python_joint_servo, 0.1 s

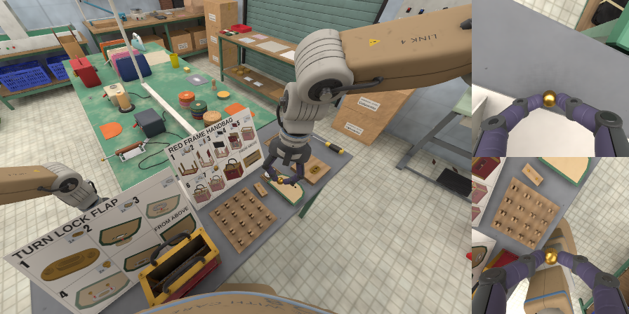R joints 114 10 -112 98 -69 21 -72, 380 -121 323, -1 -1 -100, -36 -93 1, 12, tips 0 -14 146, 0 15 146. L joints 72 46 -125 66 -40 6 -88, 368 463 41, 0 -1 -100, 91 -42 1, 12, tips 0 14 145, 0 -15 146. Torso joints 663. Base. Head 0 48. Camera 96 2 731, 67 0 -75, 0 -100 0
right.servo_j([1.983, 0.166, -1.962, 1.706, -1.205, 0.363, -1.252])
right.gripper.move(0.012)
right.move_thumb(0.000, -0.014, 0.146)
right.move_index(0.000, 0.015, 0.146)
left.servo_j([1.264, 0.808, -2.185, 1.150, -0.706, 0.107, -1.545])
left.gripper.move(0.012)
left.move_thumb(0.000, 0.014, 0.145)
left.move_index(0.000, -0.015, 0.146)
torso.move(0.663)
base.move(0.000, 0.000, 0.000)
head.move(-0.001, 0.837)

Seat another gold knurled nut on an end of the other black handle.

right.servo_j([1.983, 0.167, -1.962, 1.707, -1.205, 0.362, -1.252])
right.gripper.move(0.000)
right.move_thumb(0.000, -0.001, 0.140)
right.move_index(0.000, -0.003, 0.139)
left.servo_j([1.390, 0.882, -2.178, 1.282, -0.812, 0.085, -1.537])
left.gripper.move(0.000)
left.move_thumb(0.000, 0.002, 0.140)
left.move_index(0.000, 0.003, 0.138)
